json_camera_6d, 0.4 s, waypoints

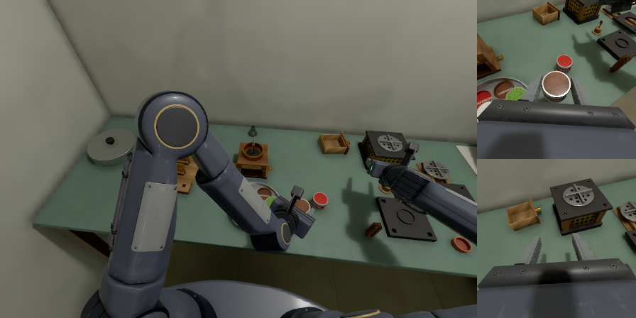R 483 17 761, 25 -22 94, 95 23 -20, 57. L 190 141 666, 54 -10 83, 75 50 -43, 51. Base. Head 7 49. Camera 719, 0 -65 -76
{"right": {"position": [0.483, 0.017, 0.761], "rotation": [0.170, -0.948, -0.270, 0.954, 0.226, -0.195], "gripper": 0.057}, "left": {"position": [0.190, 0.141, 0.666], "rotation": [0.372, -0.861, -0.346, 0.754, 0.498, -0.428], "gripper": 0.051}, "base": [0.000, 0.000, 0.000], "head": [0.124, 0.862]}

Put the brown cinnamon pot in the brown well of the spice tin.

{"right": {"position": [0.484, 0.017, 0.761], "rotation": [0.170, -0.948, -0.269, 0.954, 0.226, -0.195], "gripper": 0.057}, "left": {"position": [0.081, 0.117, 0.706], "rotation": [0.119, -0.957, -0.263, 0.978, 0.159, -0.135], "gripper": 0.045}, "base": [0.000, 0.000, 0.000], "head": [0.123, 0.862]}
